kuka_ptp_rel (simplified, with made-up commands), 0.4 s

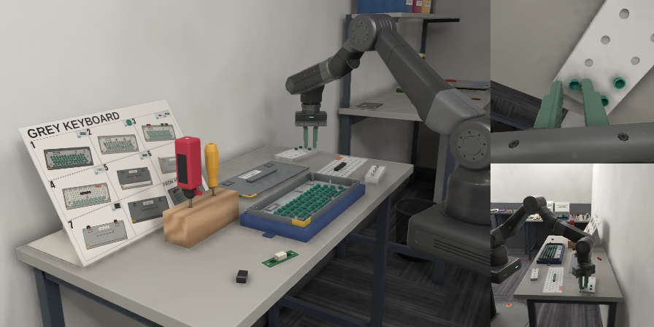R joints 6 62 48 0 70 38, 728 -138 33, -1 0 -100, 70 72 0, 20. Torso joints 424. Base. Camera -374 1085 448, 74 -61 -28, -64 -77 -2

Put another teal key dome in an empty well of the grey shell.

PTP_REL {A1 0.01, A2 0.40, A3 0.04, A4 0.00, A5 -0.44, A6 0.00}
